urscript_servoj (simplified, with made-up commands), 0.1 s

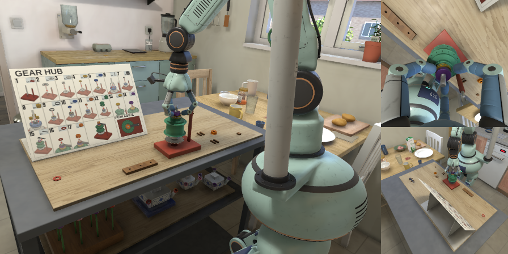R joints -20 7 128 -5 36 102, 323 123 151, 0 0 -100, 21 -98 0, 37, tips 0 -26 132, 23 13 132, -23 14 132. Torso joints 264. Base. Camera -295 715 466, 62 -68 -39, -71 -70 8
servoj([-0.3503, 0.1289, 2.2397, -0.0806, 0.6297, 1.7757])
rq_move(189)
set_thumb([0.000, -0.026, 0.132])
set_index([0.023, 0.013, 0.132])
set_middle([-0.023, 0.014, 0.132])
set_torso([0.264])
set_base([0.000, 0.000, 0.0000])

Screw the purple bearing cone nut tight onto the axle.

servoj([-0.3559, 0.1249, 2.2464, -0.0842, 0.6239, 1.6307])
set_base([0.000, 0.000, -0.0002])
